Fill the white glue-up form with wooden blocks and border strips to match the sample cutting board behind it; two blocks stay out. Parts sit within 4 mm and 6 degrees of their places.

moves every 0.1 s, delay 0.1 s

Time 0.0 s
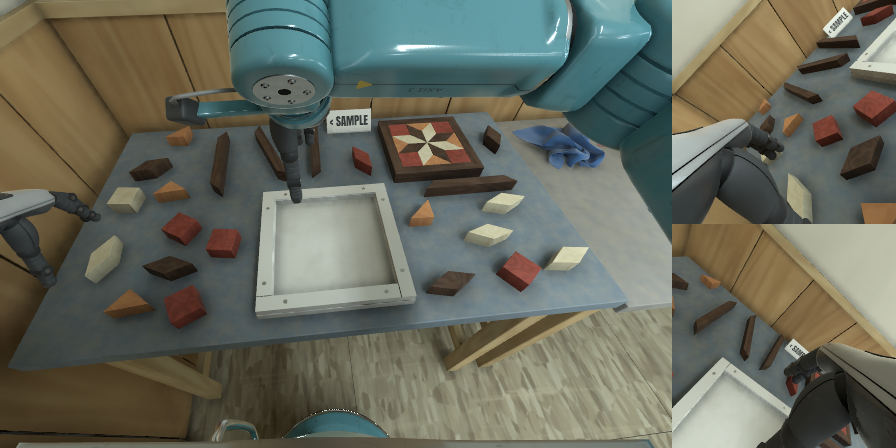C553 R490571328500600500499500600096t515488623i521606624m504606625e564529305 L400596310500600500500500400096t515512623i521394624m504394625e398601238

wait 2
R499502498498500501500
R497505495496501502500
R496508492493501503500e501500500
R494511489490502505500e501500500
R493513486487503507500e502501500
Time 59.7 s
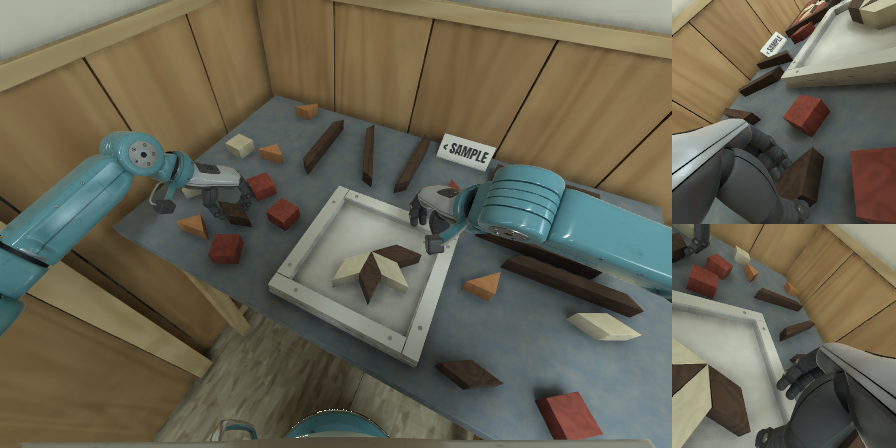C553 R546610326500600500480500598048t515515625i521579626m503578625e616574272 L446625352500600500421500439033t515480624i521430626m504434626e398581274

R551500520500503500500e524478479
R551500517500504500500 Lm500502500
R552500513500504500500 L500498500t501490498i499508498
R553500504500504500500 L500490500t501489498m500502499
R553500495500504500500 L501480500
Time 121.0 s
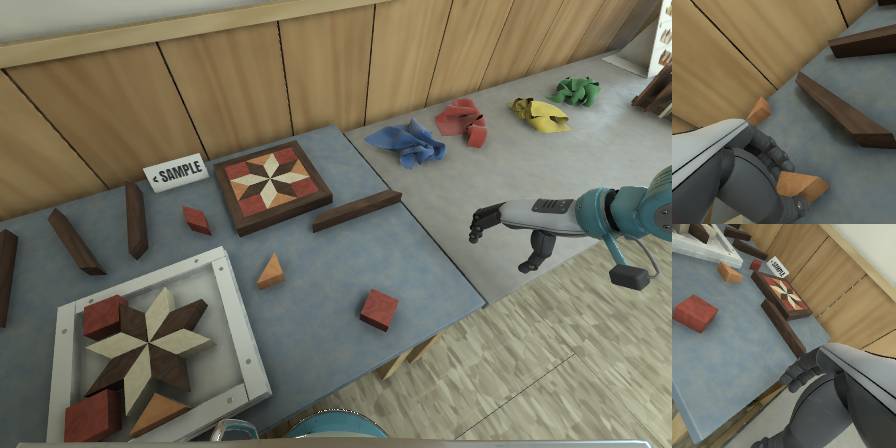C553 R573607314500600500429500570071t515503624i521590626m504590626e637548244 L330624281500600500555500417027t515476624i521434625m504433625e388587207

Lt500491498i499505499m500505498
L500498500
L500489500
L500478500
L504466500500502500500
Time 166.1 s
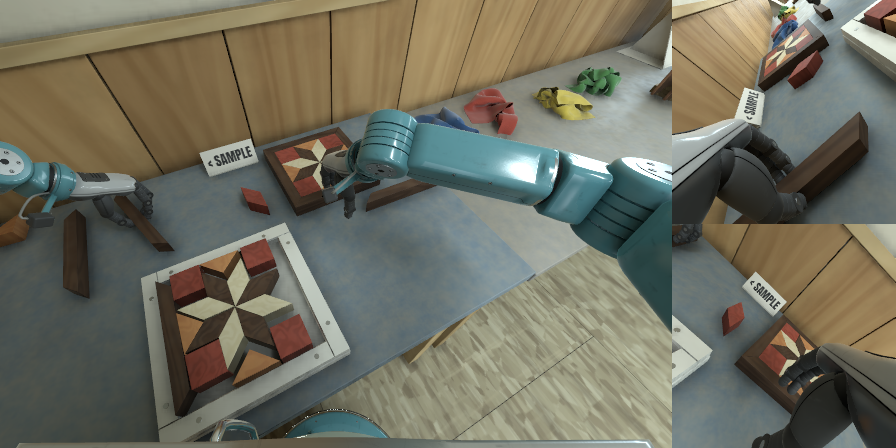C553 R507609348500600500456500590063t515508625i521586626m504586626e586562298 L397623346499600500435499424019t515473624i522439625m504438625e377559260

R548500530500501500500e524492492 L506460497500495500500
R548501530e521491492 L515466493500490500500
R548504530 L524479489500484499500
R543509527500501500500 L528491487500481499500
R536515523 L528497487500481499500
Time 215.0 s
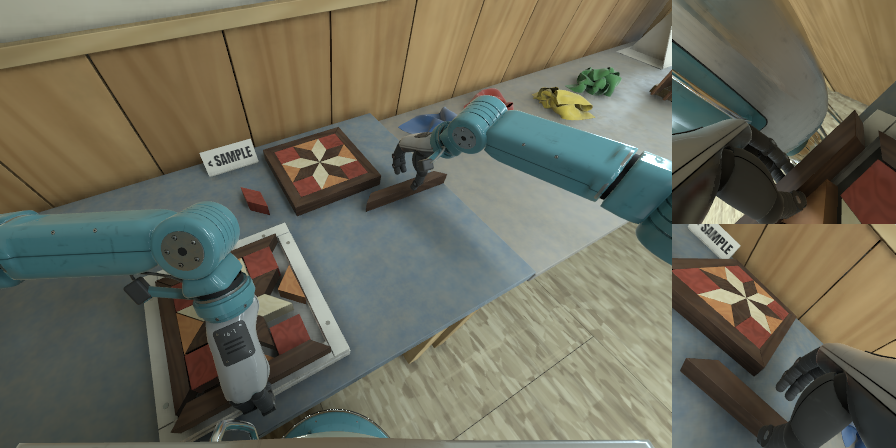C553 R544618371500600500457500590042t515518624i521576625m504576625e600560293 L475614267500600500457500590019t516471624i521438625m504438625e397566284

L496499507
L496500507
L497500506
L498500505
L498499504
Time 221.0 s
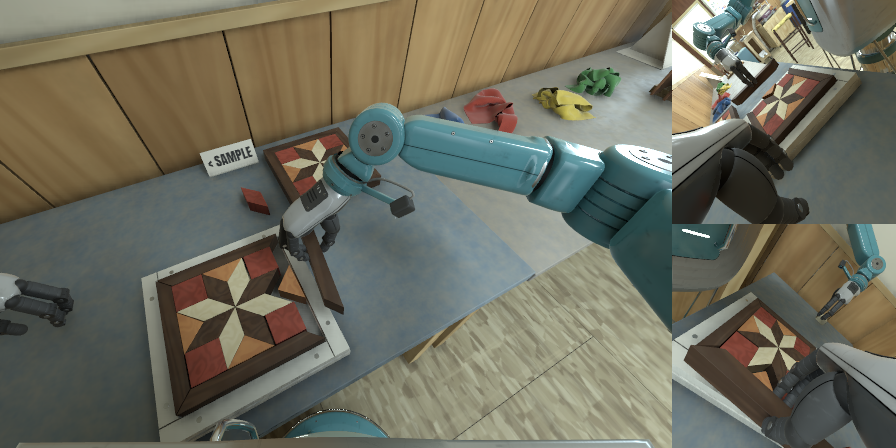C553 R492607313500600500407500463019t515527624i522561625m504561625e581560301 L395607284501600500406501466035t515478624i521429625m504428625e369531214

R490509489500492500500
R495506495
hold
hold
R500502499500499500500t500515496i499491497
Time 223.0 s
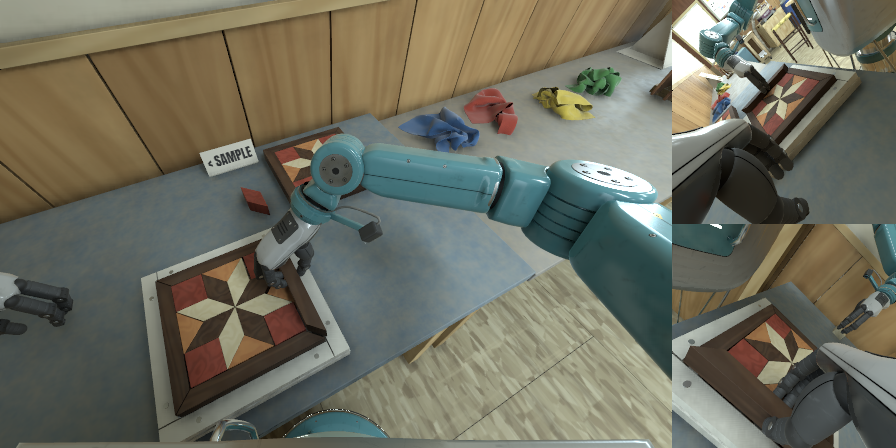C553 R483614306500600500411500454019t514527624i521561625m504562625e571564301 L395607284500600500406500466035t515478624i521429625m504428625e369531214

R499502499
R500504500
R500504500
R500504500
R500503500
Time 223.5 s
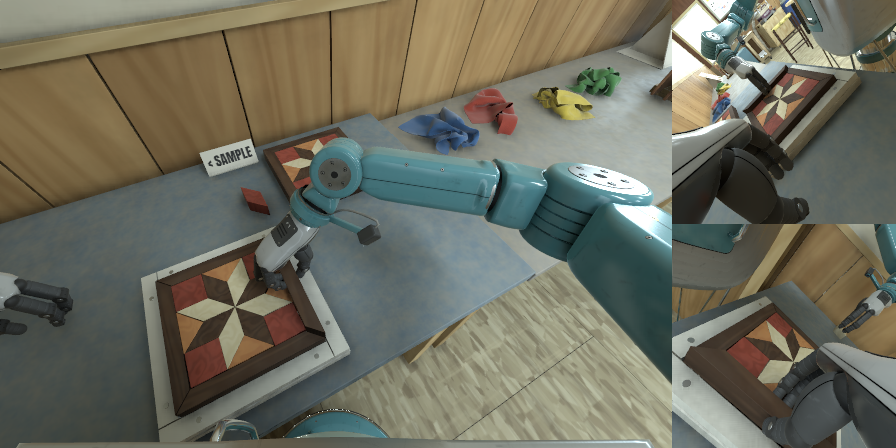C553 R483616306500600500411500454019t514527624i521561625m504562625e571565301 L395607284500600500406500466035t515478624i521429625m504428625e369531214

hold
hold
R500499500 L500500500
R500497500
hold
R499497499500501500500
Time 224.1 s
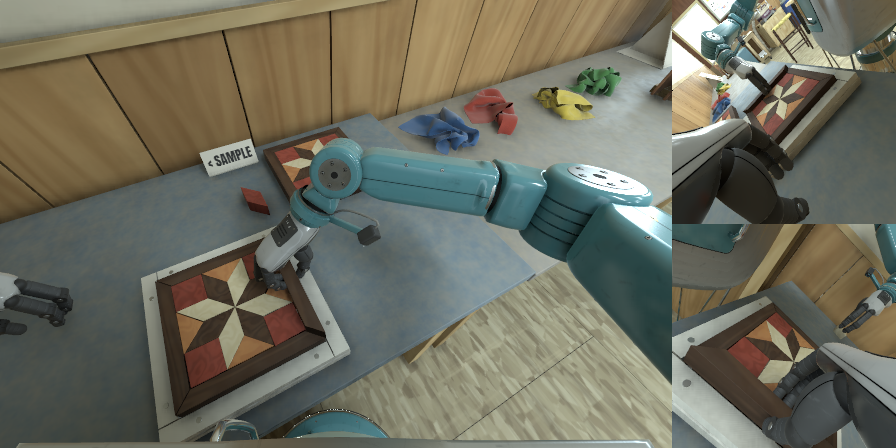C553 R483615306500600500411500454019t514527624i521561625m504562625e571565301 L395607284500600500406500466035t515478624i521429625m504428625e369531214

R499498498500502500500
hold
R499501499500501500500
R499503500
R500503500
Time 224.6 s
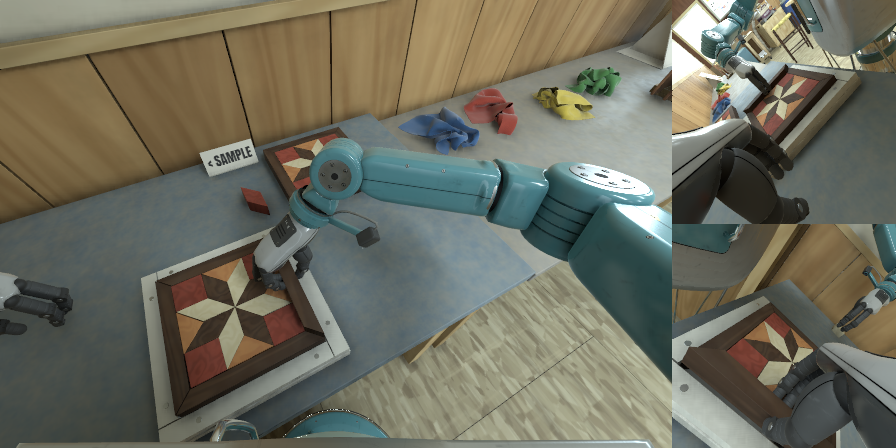C553 R482615305500600500410500456019t514527624i521561625m504562625e571565301 L395607284500600500406500466035t515478624i521429625m504428625e369531214

R500502500
Rt502515496m501494497
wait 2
R500499500
R500497500
R499497499500501501500
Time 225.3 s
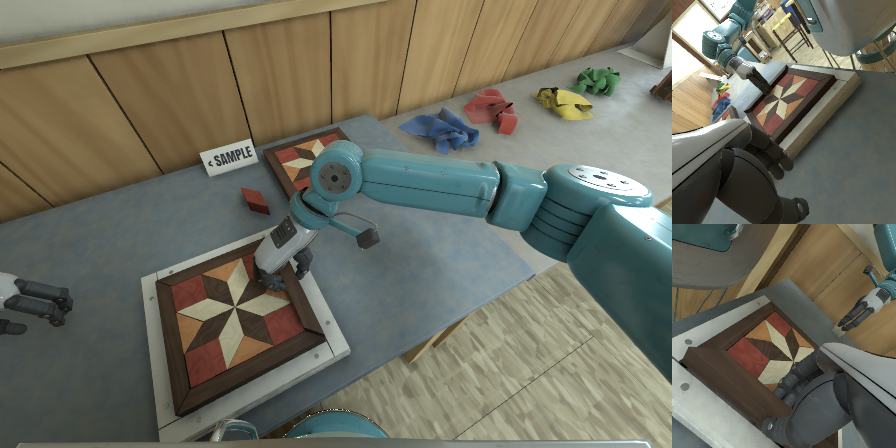C553 R483616305500600500410500456019t515527624i521561625m505561625e571566301 L395607284500600500406500466035t515478624i521429625m504428625e369531214

R499497499
R499498499500502500500
R498499498
R498501498
R499502499
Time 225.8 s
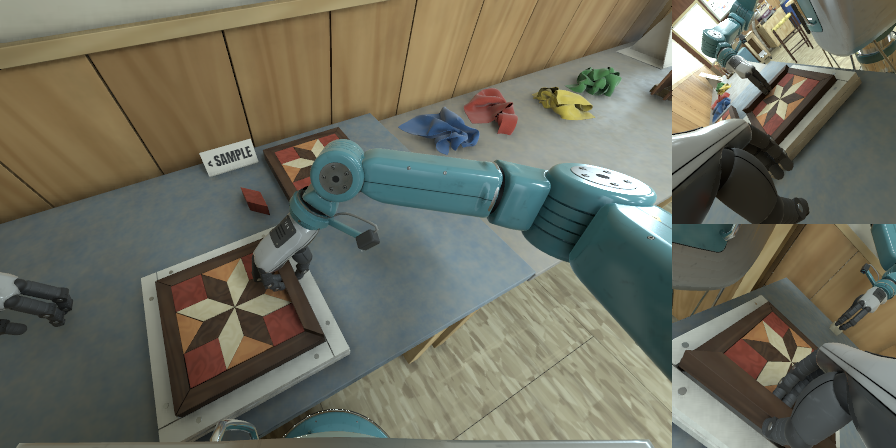C553 R482615305500600500409500458019t514527624i521560625m505561624e572565301 L395607284500600500406500466035t515478624i521429625m504428625e369531214

R499503499
R499503499
hold
Rt503516496i499493498
hold
hold
R500500500
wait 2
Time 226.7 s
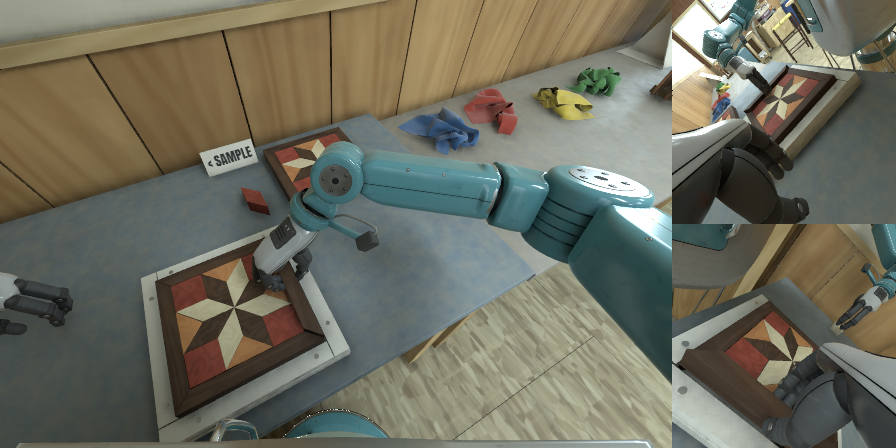C553 R482616305500600500409500458019t514527624i521560625m505561624e571566300 L395607284500600500406500466035t515478624i521429625m504428625e369531214

hold
R500500500
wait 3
Rt503511497i500495498m500496498
R499501499t501503500i500498500m500499500
Rt500499500i500501500m500501500
Rt500499500i500502500
Rt500499500i500503500m500502500
Rt500499499i500504500m500503500
Rt500495499i500511500m500508500
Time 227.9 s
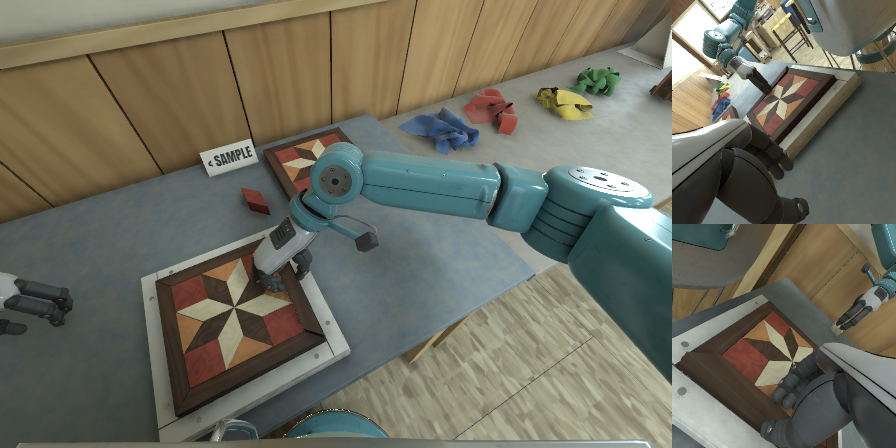C553 R482616305500600500409500458023t514524625i521561625m505563625e571566300 L395607284500600500406500466035t515478624i521429625m504428625e369531214

Rt501495500i500513501
Rt501498501i500512501m500506501
Ri500509501
hold
Rm499501500
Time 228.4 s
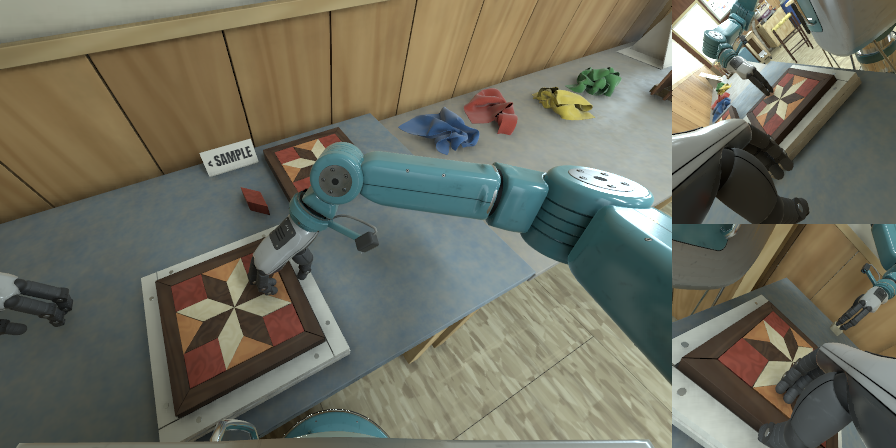C553 R482616305500600500409500458037t515521625i521574625m505571625e571566300 L395607284500600500406500466035t515478624i521429625m504428625e369531214

Rt500501499i500502500
Ri501501500
R500500500i501500500
R500495500i501499500
R500490500i500498500
R500487500i499497500
R500488500i499497500
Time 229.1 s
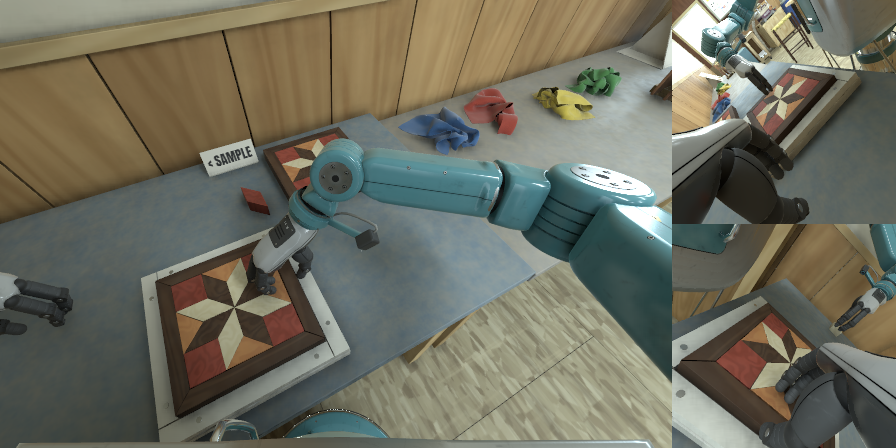C553 R482614305500600500409500458037t515522624i522575625m504572625e572565301 L395607284500600500406500466035t515478624i521429625m504428625e369531214

R500493500
Ri500499500
hold
hold
R507495504500504500500t500496500i500504500m500504500
R515490509500508500500t500490500i500510500m500510500
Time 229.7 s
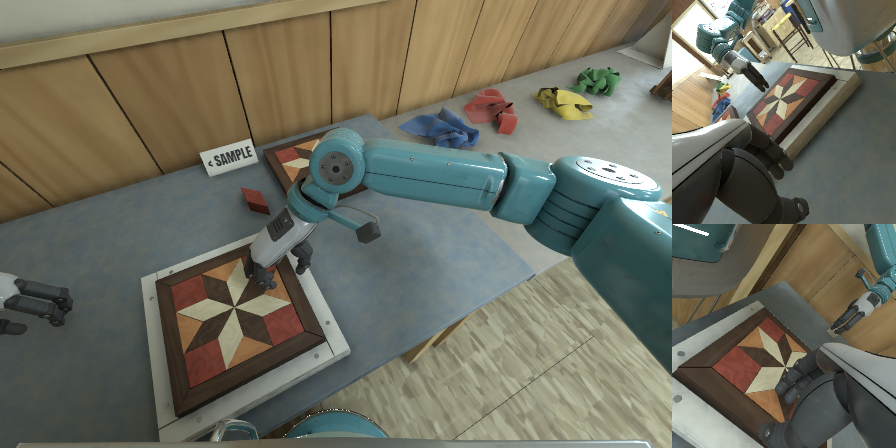C553 R482611305500600500409500458035t515522624i521572625m504572625e572564301 L395607284500600500406500466035t515478624i521429625m504428625e369531214

R524486514500512500500t500485500i500514500m500515500
R530485518499515500500t500486500i500513500m500514500
R535484521499517500500
R538483522500518500500
R539483522500519500500e537485489
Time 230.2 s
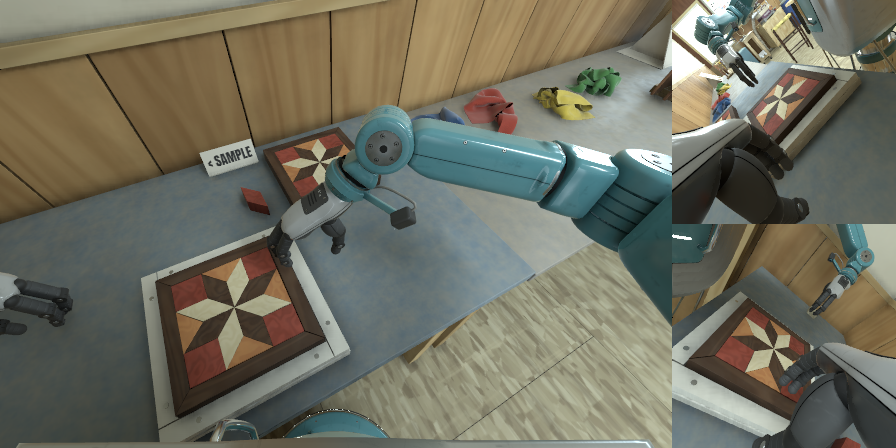C553 R495604313500600500402500480067t515506624i521588625m504589625e586560299 L395607284501600500406501466035t515478624i521429625m504428625e369531214

R538483523500519500500
R538483523500519500500
R538483522500519500500
R536484521500517500500
R532486519499515499500
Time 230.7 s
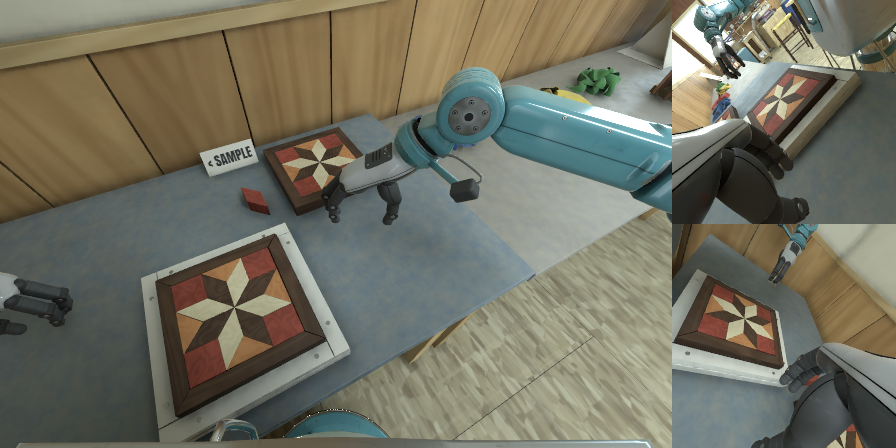C553 R516594325499600500401499515070t515504624i521589625m504590625e604553292 L395607284501600500406501466035t515478624i521429625m504428625e369531214

R525489515499512499500
R517493510500509500500
R509496505
hold
R500500501
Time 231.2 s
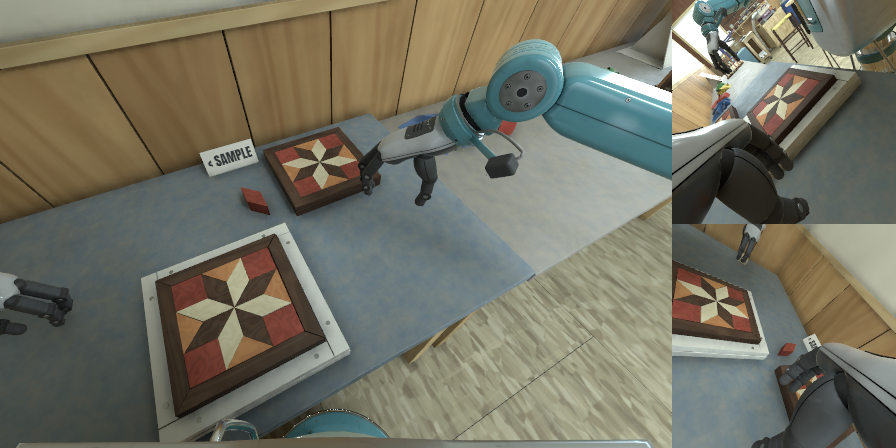C553 R527589331499600500406499534070t515504624i521589625m504590625e611550288 L395607284500600500406500466035t515478624i521429625m504428625e369531214

hold
hold
hold
hold
hold
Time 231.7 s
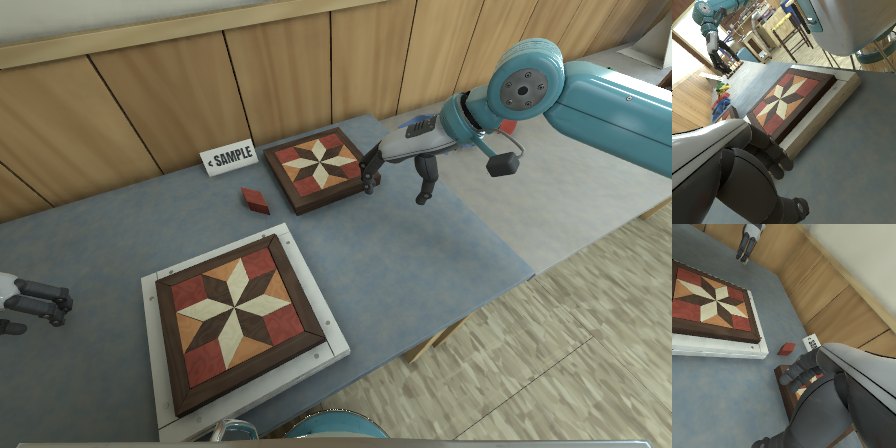C553 R528589332499600500406500534070t515504624i521589625m504590625e611550288 L395607284500600500406500466035t515478624i521429625m504428625e369531214

hold
hold
hold
hold
hold
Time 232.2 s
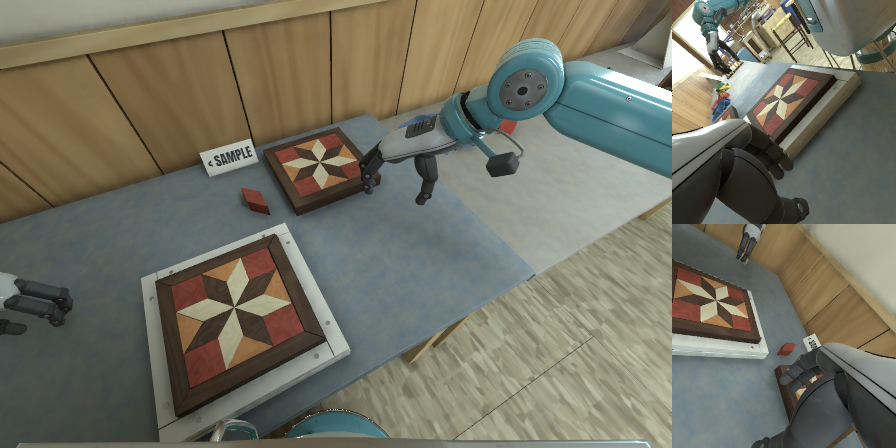C553 R528589332499600500406500534070t515504624i521589625m504590625e611550288 L395607284500600500406500466035t515478624i521429625m504428625e369531214

done
